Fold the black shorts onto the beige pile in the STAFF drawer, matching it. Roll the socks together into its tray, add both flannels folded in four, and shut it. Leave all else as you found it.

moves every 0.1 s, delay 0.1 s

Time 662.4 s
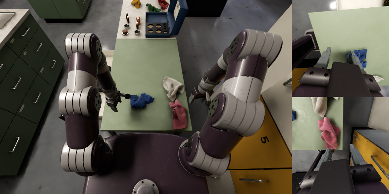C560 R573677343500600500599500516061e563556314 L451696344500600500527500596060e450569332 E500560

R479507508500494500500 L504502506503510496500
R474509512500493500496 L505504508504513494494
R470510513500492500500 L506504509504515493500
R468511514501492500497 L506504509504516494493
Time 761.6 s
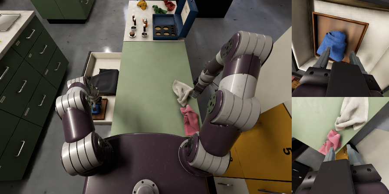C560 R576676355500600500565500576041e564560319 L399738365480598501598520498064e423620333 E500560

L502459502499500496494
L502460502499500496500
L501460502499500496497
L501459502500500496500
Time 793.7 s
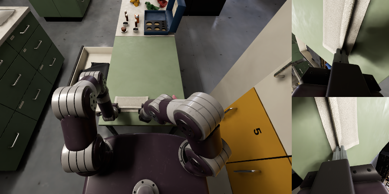C560 R497719352500581559501441581004e513608299 L444721353497581558497558419005e446604326 E500560

R502500503499501500509 L500500503499500500507
R501499499497500500500 L500500500497500500500
R501498493495500500500 L500500494494500500503
R501497487491500500500 L501497487491500499500
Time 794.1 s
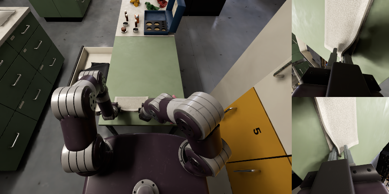C560 R497719353500582557501443582024e513607300 L444720355497582558497558418023e445603327 E500560

R500493483488500500506 L501494483488500499504
R501484482485500500500 L501484484485500499500
R502475485484500500500 L501475485484500499503
R506471493484500500500 L501471491485500499500
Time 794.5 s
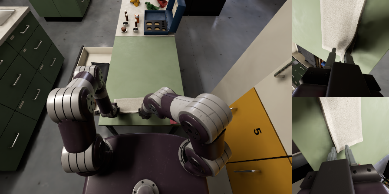C560 R498716346500591542501458591030e513598302 L444717348498591542498542409030e445594326 E500560

R511472500484500500505 L501471498486500499500
R512478502487500501500 L502477501489500499500
R509485501491500501500 L502484501492500499500
R507488500493500500500 L501487500494500500500
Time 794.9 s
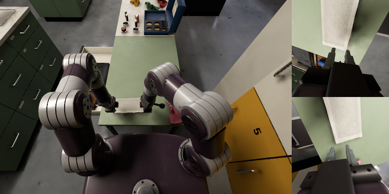C560 R501704345499598522501478598035e513581315 L444705346499597524498524403033e445580324 E500560

R506488501493500500500 L500487499495500500503
R506489500494501500500 L501488499495500499500
R505494500496501500500 L501492500
R502498499 L500497500499500500500
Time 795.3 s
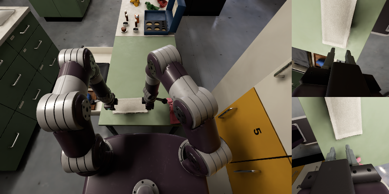C560 R503699345499599511502489599035e512574324 L444700346499599515498515401036e445574323 E500560

hold
L501499499
hold
R501499500
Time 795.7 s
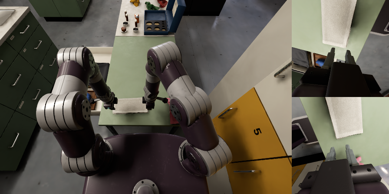C560 R504698345499600510502490599035e512573326 L444700346499599514498514401036e445574323 E500560

hold
hold
hold
hold
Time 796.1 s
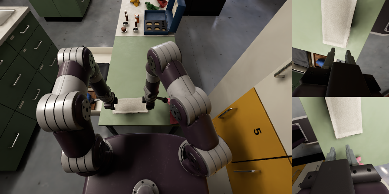C560 R504698346499599510502490599035e512573326 L444700346499599514498514401036e445574323 E500560

hold
L501499499
R502500498 L502499499
hold
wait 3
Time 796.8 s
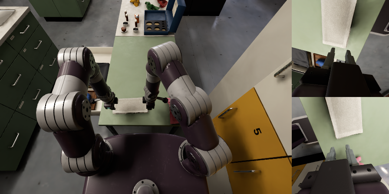C560 R504698345499600510502490599035e512573326 L444700346499599514498514401036e446574323 E500560

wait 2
Re502501496
Re502501496
R501499498e504502493
Re504502492
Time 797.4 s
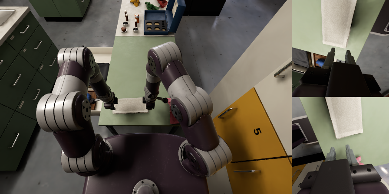C560 R504698345499599510502490599035e512573326 L444700346499599514498514401036e446574323 E500560

Re505503490
Re507504488
Re508505484
R504498503499501500500 L501499504498499500504
R511496513495503499500 L503499515492498500500
R516496520491506498500e522508504 L506499525488497499500e504509514
R519495522489509499500e525509501 L511499523490493498500
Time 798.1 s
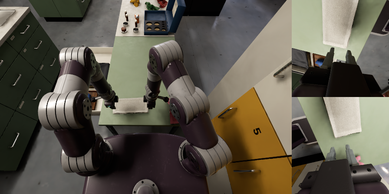C560 R506699348498600510504490599035e514574329 L445701350499600509500509400040e446576326 E500560

R522491517489513499503e524503505 L516500511496487499500
R521482510489517503500e527492504 L519498504500484500500
R521482509494520505500e527491505 L520498502501483500503
R524490510499517502500e522496504 L520500503500483500500
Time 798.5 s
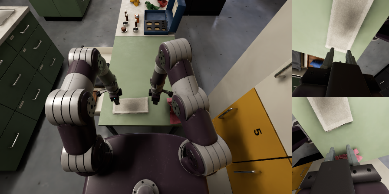C560 R516696355502600501522499598038e523573330 L451700356500600500517500401040e451578327 E500560

R526492511500516500500e520497503 L520501504500483499500
R525491511500516500500e519496502 L519501504500483499500
R525491511501516500500e518497502 L519500503500483500500
R525491510501516499500e518497501 L519500503500483500500
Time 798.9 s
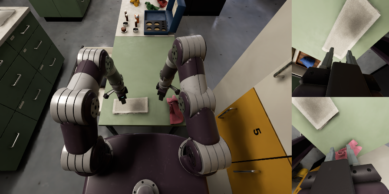C560 R526692360500600500546501589038e532571332 L459701358500600500543500410043e456579328 E500560

R525492509500516499500e517498501 L519500503501483499503
R523493508500516500500e516499501 L520502502501483500500
R521495504500516500500e514500501 L521504501501483500500
R520497503500516500500e513501501 L521506499501483501500
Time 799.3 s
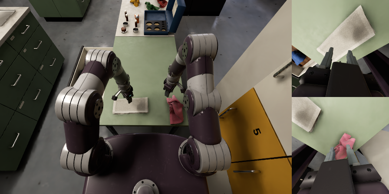C560 R537689365500600500567500575038e540570332 L467702359499600500565501424046e462581328 E500560

R519497502500515500500e512500500 L521507498500483501500
R519497501500515499500e512500500 L522507499501483501500
R519497502500515499500e512500500 L521507498501484501500
R518496502500515500500e512501500 L521506499501483501500
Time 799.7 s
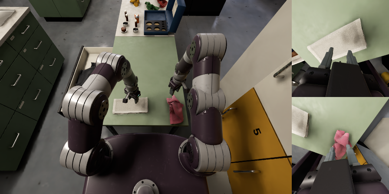C560 R546688366500600500583500556038e546569332 L477705359497600501583503444046e469585328 E500560

R519496502500515500500e513501500 L521506498501483501500
R519497502500515500500e512501500 L522506498501483501500
R518497502500515500500e512502500 L522507499501483501500
R519497502500516499500e511501499 L521507499500483501500
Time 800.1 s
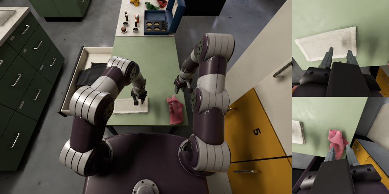C560 R554687367499600500594501535038e551569331 L486708359494600501594506467046e477589327 E500560

R519497502500516499500e512502499 L521506499501483500500
R518497502500515500500e512502499 L521506498501483500500
R518496502501515500500e512502499 L521507498501483501500
R513497501500511500500e508501499 L515511499501488501500
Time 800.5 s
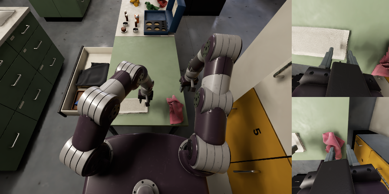C560 R563685368500600500599500512038e557570331 L496711359492600500599508493046e483594326 E500560

Re503502501 L506518499500495500500
R500499499500501499500e500501501 L500523499
Re499501501 L498525500
Re500501500 L498518499
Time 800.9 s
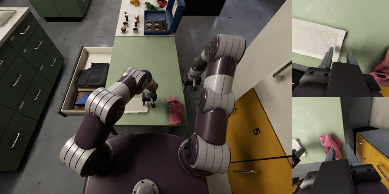C560 R566685369500600500600500502038e558570331 L500719358490600499599510504046e486603326 E500560

Re500501500
Re500501501
Re500501501 L499501499
Re500502501
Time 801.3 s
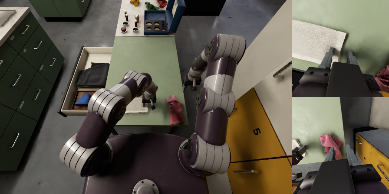C560 R567685369500600500600500502038e559570331 L500724359491600500599509504046e487607327 E500560

Re500501500
Re500501500
Re500500500
R497498500e499500501
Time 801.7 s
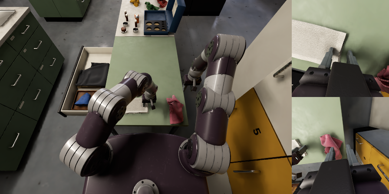C560 R567685369500600500600500502038e559570331 L500724359490600500599510504046e487607327 E500560

Re499501501
Re500501500
Re500501500
Re500501501
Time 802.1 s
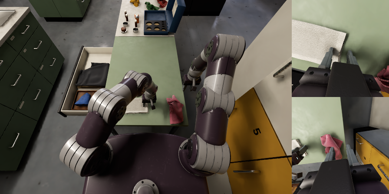C560 R566685369500600500600500502038e558570331 L500724359490600500599510504046e487607327 E500560

hold
hold
L497500499500500500490
L494500499500500501480
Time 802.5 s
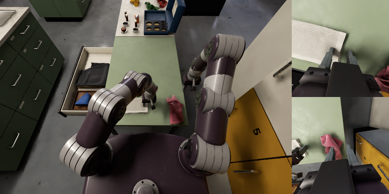C560 R566685369500600500600500502038e558570331 L500724359490600499599510504046e487607327 E500560

L493501499500501502500
L493501498500501503490
L493501498500500503500
L493501498500500504492
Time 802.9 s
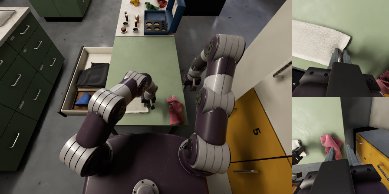C560 R566685369500600500600500502038e558570331 L498724359487599500599513504016e486607327 E500560

L492501498500500505500
L493502498500500505500
L495502498
L496502498
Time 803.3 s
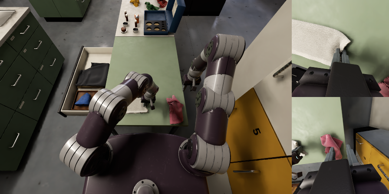C560 R566685369500600500600500502038e558570331 L496724359480598500598520504009e487608327 E500560

hold
hold
hold
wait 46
L494489497500500492500
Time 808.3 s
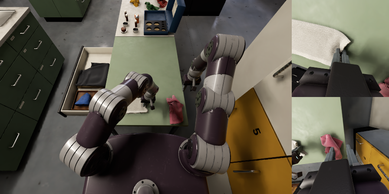C560 R566685369500600500600500502038e558570331 L495724359480598500598520504009e487608327 E500560

L489476497500500485500
L481467498501500483500
L476465498501501484495
L475472498501501487500
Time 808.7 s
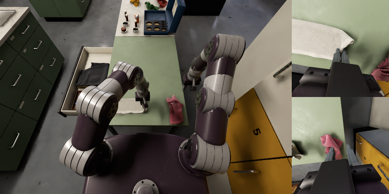C560 R566685369500600500600500502038e558570330 L490713358501600501600499504006e479595328 E500560

L477481498500500490500
L479485498500500491500
L478486498500500491500
L468488498500500489500
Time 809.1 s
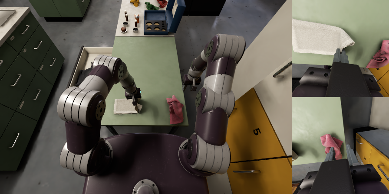C560 R566685369500600500600500502038e558570331 L480705358517599501599483504004e465586327 E500560

L459492497501501486500
L463499497501501487500
L472504498501500491500
L477506498501500492500
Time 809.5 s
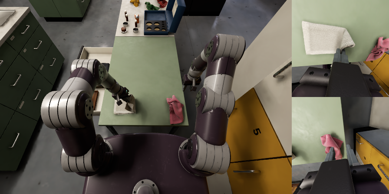C560 R566685369500600500600500502038e559570331 L466703357535594501594465504004e448586324 E500560

L478507498501501492500
L478510498500500493500
L480513498500500494500
L480514498501500494500
